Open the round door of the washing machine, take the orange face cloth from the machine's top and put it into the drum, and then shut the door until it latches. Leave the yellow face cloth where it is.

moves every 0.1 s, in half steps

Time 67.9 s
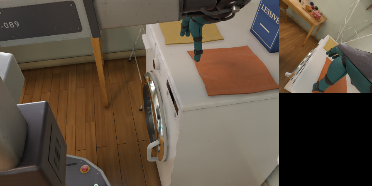C546 R532597393500600500483500599093t515490622i521603619m504605623r487605619l472601598e515549365

R498498501
R490510503495492497500t500504500i500497501m500496500r500496500l500498501
R478526505486480493500t500507500i500494502m500493500r500493500l500495503
R467542507480468491500t500510500i500491503m500490500r500490500l500493504
R459552507474458490500t500510500i500490503m500489500r500490500l500494503
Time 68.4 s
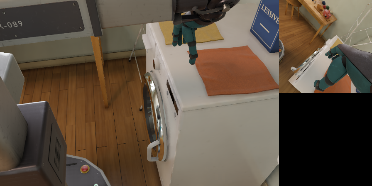C546 R527605394507599490466512593083t515499622i521596621m504597623r488596620l472596602e512552370

R454556507470452491500t500511500i500489502m500489500r500490500l501493503
R451558507467450494500t500511500i500489501m500489500r500489500l501492503
R451560507465448495500t500510500i500489501m500489500r500489500l501491503
R451558507465448498500t500507500i500494500m500494500r500490500l500491503
R451556507464448501500t500506500i500495500m500495500r500496500l500496501
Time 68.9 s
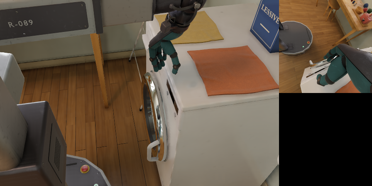C546 R516620394521592468432538563055t515512622i521581623m504582623r488581620l472584606e503563388

R454554507466448502500t500505500m500496500r500497500l500496501
R455552506464448504500t500498500m500498500
R457552504464448504500t501511498i500491500m500494499
R458550506464448504500t500499500i500499500m500499500
R461548506465448505500t500500499i500499500
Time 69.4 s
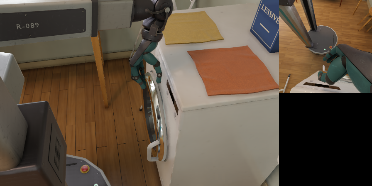C546 R504635394542578453412548501042t515519622i521575623m504577623r488579620l472580607e488578407

R461546506467448507500t499497500i500504500
R462546508467448507500t500499500
R465546508467448507500
R467544507465448508500
R468542508465450508500
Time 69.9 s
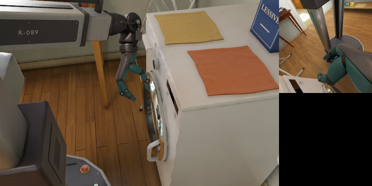C546 R495648396561566455424533444046t515517622i521578623m504578623r488579620l472580607e469597420

R468542511465450508500
R469542510465452508500
R471538508468454508500
R475534510471460508500
R479528509474468506500
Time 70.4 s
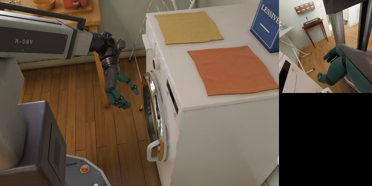C546 R488658398574558465454505411046t515517622i521578623m504578623r488579620l472580607e450616425

R487518506484480503500
R494508505494492502500
hold
R500500500500500500500
R500498500
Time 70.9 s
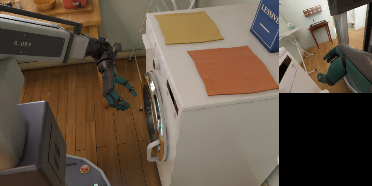C546 R487660399575557467460500408046t515517622i521578623m504578623r488579620l472580607e445620426

hold
hold
hold
R500500503
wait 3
R498502501
R498508501e498508501
R500516503
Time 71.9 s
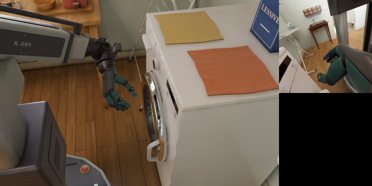C546 R487661399575557467460500408046t515517622i521578623m504578623r488579620l472580607e445621426

R500524503e501524502
R500532500e500532497
R500538500e500538500
R500544503e500544500
R500550503e501548502
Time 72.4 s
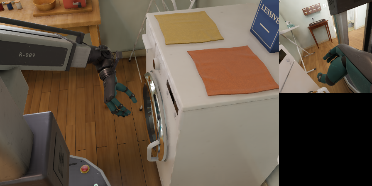C546 R487671399575557467460500408046t515517622i521578623m504578623r488579620l472580607e446631426

R498544501e500542500
R498534501e500534500
R501536502e500536500
R501538502e501538502
R498540501e500540500
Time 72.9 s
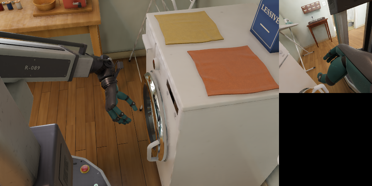C546 R487682399575557467460500408046t515517622i521578623m504578623r488579620l472580607e446642426

R498540501e498540501
R500542500e500542500
R501544502e500544500
R500538503e501538502
R498538501e500538500
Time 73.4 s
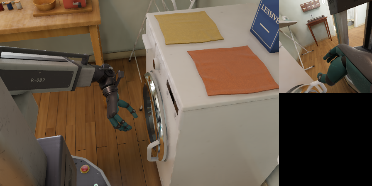C546 R487693399575557467460500408046t515517622i521578623m504578623r488579620l472580607e446654426

R498542501e499542498
R500538500e500538500
R501538502e500538500
R500536503e501536502
R498538501e500538500
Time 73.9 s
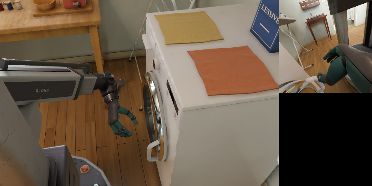C546 R487704399575557467460500408046t515517622i521578623m504578623r488579620l472580607e446664426

R500542500e500542500
R500546500e501544502
R498544501e500544500
R500544503e500544503
R501544502e501544502
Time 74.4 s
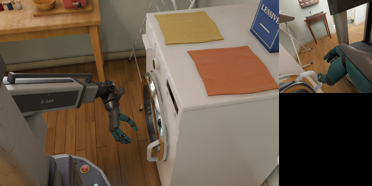C546 R487716399575557467460500408046t515517622i521578623m504578623r488579620l472580607e445677426

R500544500e502544499
R500544500e500544500
R498544501e500544500
R498542501e500542500
R500538500e500540500
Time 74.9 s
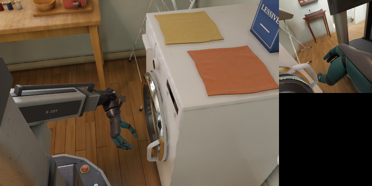C546 R487729399575557467460500408046t515517622i521578623m504578623r488579620l472580607e445689426

R501532502e500534500
R500524503e500526500
R498516501
R500510500
R500504500
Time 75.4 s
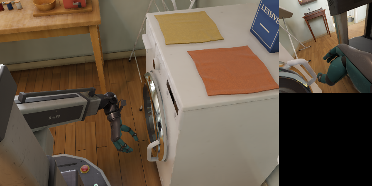C546 R487734399575557467460500408046t515517622i521578623m504578623r488579620l472580607e445695426

hold
hold
R522504495
R544506487501500502500
R551508484501498502500
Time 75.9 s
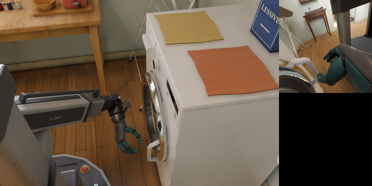C546 R493735397575558468460500408046t515517622i521578623m504578623r488579620l472580607e450695425

R551510484500498503500
R551512484
R547514485501498502500
R537512485
R527510488
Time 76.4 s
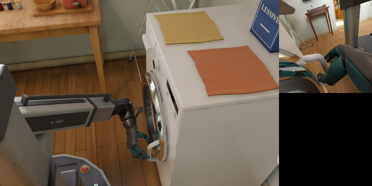C546 R506739393574559469461500408046t515517622i521578623m504578623r488579620l472580607e461698421

R512506495
R503502500
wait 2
Rt502514501i500494501m500492501r499490500l499489501
Rt502522499i501489500m499491500r498488499l499487501
Rt503523498i501487499m500490499r499488499l500487501
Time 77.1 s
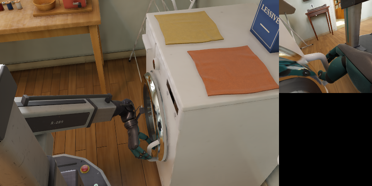C546 R507739392574559469461500408029t517528622i521573624m504572624r486571620l471572608e462699421

Rt503521496i500485498m500489498r501489498l500488499
Ri499486497m501489498r501490498l502488499
Rt502519493i499486496m500490498r501490498l503488498
Rt502525489i499486496m500489497r501490497l503492498
Rt501528487i499486495m500490496r502489496l503492498
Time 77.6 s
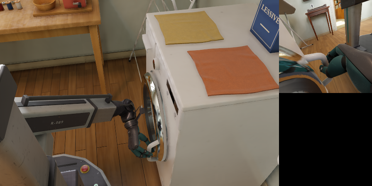C546 R507739392574559469461500408006t520541622i522559622m503563623r487559618l474554606e462699420

Rt500528486m501490496
R500500503500500500500t499529485
Rt498530483
Rt497531482
R497498503
R487498503500502500500
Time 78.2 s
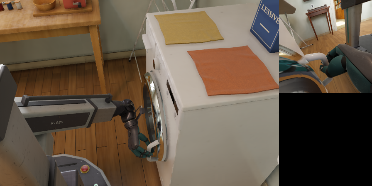C546 R507739392574560469461499408005t519541622i522559622m504562623r487559618l476549605e463699420

R474498503501504502500
R466498502503504500500
R461498503501504502500
R454498504501506502500
R445498506503508503500
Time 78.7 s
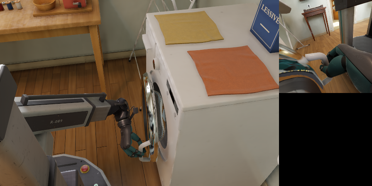C546 R496739392571562466457500410004t519542622i522559621m504562623r487559618l476549605e456698421

R428498510504512505500
R413498514504512505500
R406498520504514507500
R399498526504514507500
R399498531505514506500
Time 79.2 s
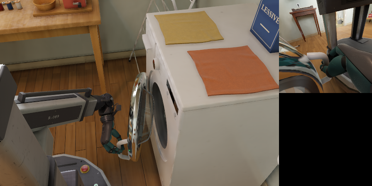C546 R471739397563567461447500415003t519543621i522558621m504562623r487559618l476549605e441695425

R400498536506514508500
R402498541506514508500
R405498545505516506500
R408498549505514506500
R411498555506514508500
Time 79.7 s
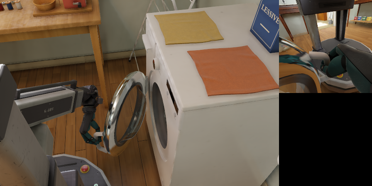C546 R447739408554572457438500422001t518543621i522556621m504562623r487558618l476549605e426692434

R413498561506514508500
R415498564506514508500i499489496
R418498570507512505500
R420498573507512505500
R426498576506512508500i498489495
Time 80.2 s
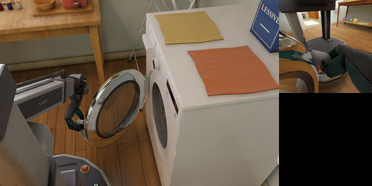C546 R422739428543578456428500430000t517544621i522554620m504561622r487557617l476549605e413690449

R431498580506512508500
R435498584507512505500
R437498588507512505500
R443498591508512506500
R448498592509510505500i500489495
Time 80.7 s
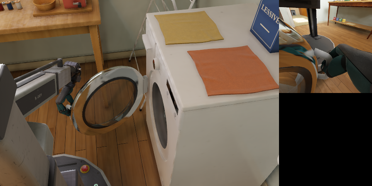C546 R405739452534583456421499438000t517544621i520554620m504560622r487556617l476549605e405689469

R456498582508508504500
R466500572505508503500
R474500557505506503500m500494497
R480498542r501494498
R488498523503502500500
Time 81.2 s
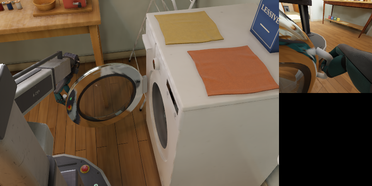C546 R398739468529586458418499443000t517544621i521553620m504559622r488555617l476549605e402689484

hold
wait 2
R496498501t499515493i500495498m500497499r501497499
Rt500499500i500501500m500501500r500500499
R494498502t500498500i500502500r500501500l500501500
R494496502m500501500
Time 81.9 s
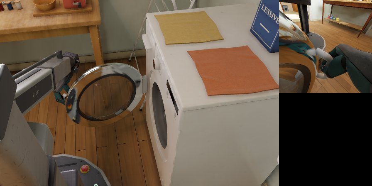C546 R397739468528586458418500443002t517541621i521555620m504560622r488556617l476549605e402688485

Rt499501499i500502500m500501500r500501500l500502500
R498498501t499501499m500502500r500502500
Rt499498499i500505501m500505500r500505501l499506501
R498496504t499488500i500514503m500509501r500511502l498512503
R493486514505502503500t499481500i500519503m500512501r500514502l497520503
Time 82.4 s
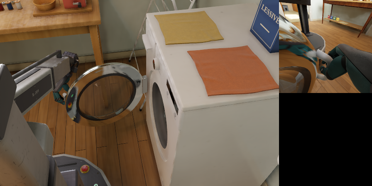C546 R397738469529586458418500443013t516536621i521562621m504565622r488562618l475556606e401688485

R487476521509504505500t499481500i500520502m500513501r500515501l497519501
R483470527511504507500t499486500i500518500m500513500r500512501l499518499
R483466530512506508500t500489501i500515500m500512500r500513500
R487458531516510507500t500491501i500510500m500509500r500510500l500511498
R494450531518516503500m500504500l500508498
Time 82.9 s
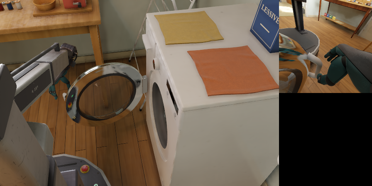C546 R392730476521592467415501448060t515513622i521589623m504585623r488583619l473581607e402677486

R510434531521526501500i500501500
R523420531526534497500i500499500m500499500
R533406530529540494500i500498500
R543398530533544493500i500498500
R556396527533546493500i500498500
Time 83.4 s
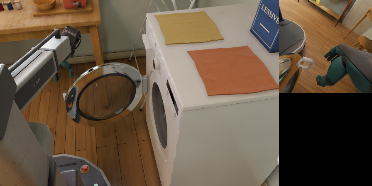C546 R399706486516598486403514481063t515510622i521589623m504585623r488586619l473586605e412651477

R563400523532546492500i500497501
R571406517529544492500
R577410509528544490500i500498500
R583414504525544490500
R590418499522542492500
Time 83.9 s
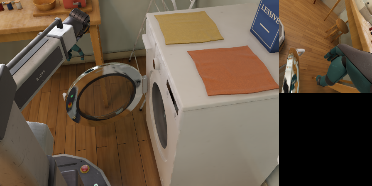C546 R419680490522597505406520528061t515510622i521585623m504585623r488586619l473586605e427627460

R595424492519542492500
R597430485516544492500
R599434479513544494500
R601438474512542495500
R601442469510542497500
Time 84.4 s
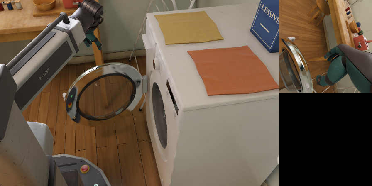C546 R446660485529595509426516565061t515510622i521585623m504585623r488586619l473586605e441612444

R600444464510544500500
R600444462508544501500
R599446457507542502500
R600448452507540502500
R600448449505540503500
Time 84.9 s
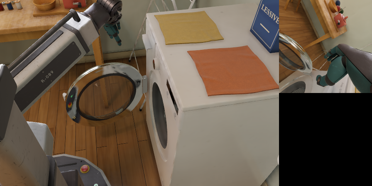C546 R473645473529595506458508590061t515510622i521585623m504585623r488586619l473586605e457601429

R599450447505540503500
R598452446505540503500
R596452444504538505500
R598454443504536505500
R600456442504536505500
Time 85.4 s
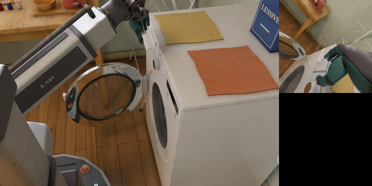C546 R500631458525597502492500600061t515510622i521585623m504585623r488586619l473586605e474591416

R598458440502536506500
R600462442501536507500
R601464440501536507500
R604468441499536506500
R604472441499538506500
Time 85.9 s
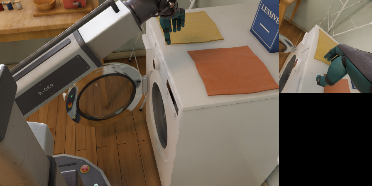C546 R527620441517598497526498597061t515510622i521585623m504585623r488586619l473586605e494581405

R605476439501540507500
R605480439502544509500
R607486438502548509500
R606490437504550507500
R600494436505550509500
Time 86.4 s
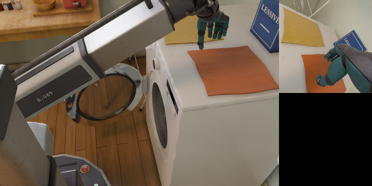C546 R556615423506600495564500577061t515510622i521585623m504585623r488586619l473586605e516575395

R593500440506548508500
R580508453507542505500
R563514469505532503500
R536510484503516500500
hold
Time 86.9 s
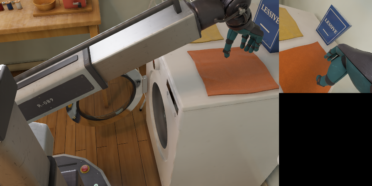C546 R575616412499600501585500553061t515510622i521585623m504585623r488586619l473586605e530576388

hold
hold
hold
hold
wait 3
R509520511
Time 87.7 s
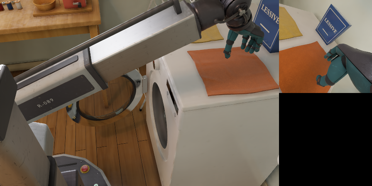C546 R575617412500600500585500553061t515510622i521585623m504585623r488586619l473586605e530576389

R518544519
R519556520
R514558514
R508550509
R502540506
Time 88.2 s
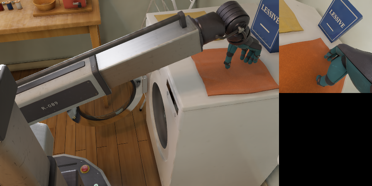C546 R579632416500600500585500553061t515510622i521585623m504585623r488586619l473586605e534588392

R500528503500498500500
R500520503
R498518501
R498516501
R498510501
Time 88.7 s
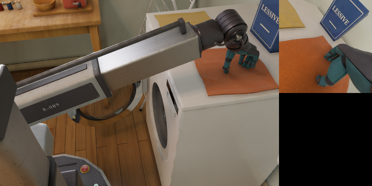C546 R580637416500600500585500553061t515510622i521586623m504585623r488586619l473586605e534593392

Ri500499500
Rm501500500
hold
Rt500502500i500496500m500498500r500498500l500499500
R498506501t500505500i500493500m500495500r500495500l500496501
R497504503i500493500r500495500l500497501
Ri500493500m500495500r500495500l500499500
Ri500494500m500495500r500495500l500498501
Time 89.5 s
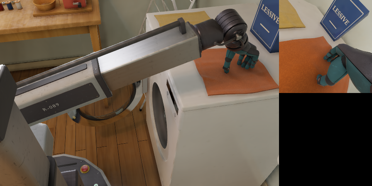C546 R579637416500600500585500553053t515512622i521579623m504581623r488580619l472583606e534593392

Rt500504500m500495500r500495500l500496501
Rt500504500i500495500m500496500r500495500
Rt500505500m500496500r500495500l500495501
Ri500496500m500496500r500495500l500495501
Rt501505500i500496500m500496500r500495500l500495501
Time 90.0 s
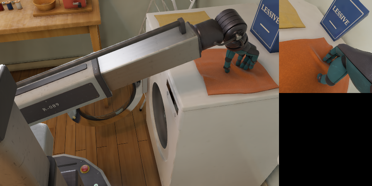C546 R579637416500600500585500553044t514515622i521573623m504575623r488573619l472577607e534593392

Rt501505500i500496500m500496500r500495500l500495500
Rt501505500i500496500m500496500r500495500l500495500
Rt500505500i500496500m500496500r500495500l500495500
Rt500506500i500496500m500496500r500495500l500493500
Rt500506500i500495500m500496500r500495500l500494500
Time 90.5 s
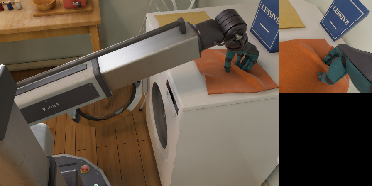C546 R579637416500600500584500553034t515519622i521567623m504569622r488565619l472569608e534593392

Rt500506500i500495500m500496501r500495500l500494500
Rt500506500i500494499m500496500r500495500l500496500
Rt500506500i500494499m500496500r500495500l500496500
Rt501506500m500495500r500495500l500496500
R498504501t501506500r500495500l500496500
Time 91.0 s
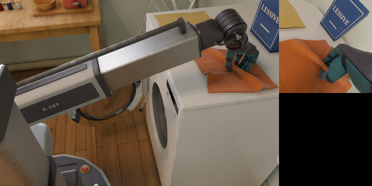C546 R579636416500600500585500553020t514526622i521559622m504562623r488557619l472561608e534593392

R500502503t501506500i500498500m500496501r500495500l500496500
Rt500507500i501496499m500495500r500495500l500496500
R498500501t500507500m500495500r500495500l500495499
R498498501t500507500i500496499m500495500r500495500l501495499
R498494501t500507499m500495500l500495499
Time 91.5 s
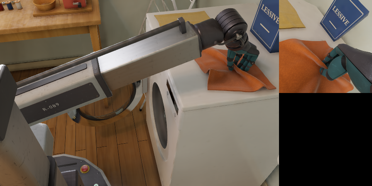C546 R580636416500600500584500553006t515534623i521555621m504555623r487549620l472554607e534593392

R494484499t500507499i500497499m500495500l500496499
R490470498t500508500i500496499m500494500
R485454497t500504499m500494499
R481442495t500503499i500497499
R476430493i500495498
